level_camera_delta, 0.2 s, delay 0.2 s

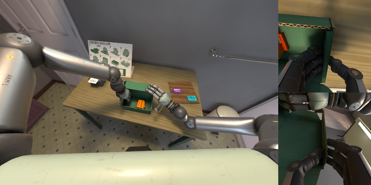R 71 473 381, -75 -22 63, -6 -92 -39, 0, tips 0 -10 144, 23 11 147, 0 7 147, -23 6 146. L -108 612 398, 5 97 25, -98 0 20, 3, tips 0 13 145, 23 -9 146, 0 -8 146, -23 -9 146. Base. Camera 1460, 0 80 59, 100 0 0

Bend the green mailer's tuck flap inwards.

R501508503525500494500t500502499i500494498m500494497r500501500 L500500500500500500497t500475487i500514493m500519490r500514493 B500500500
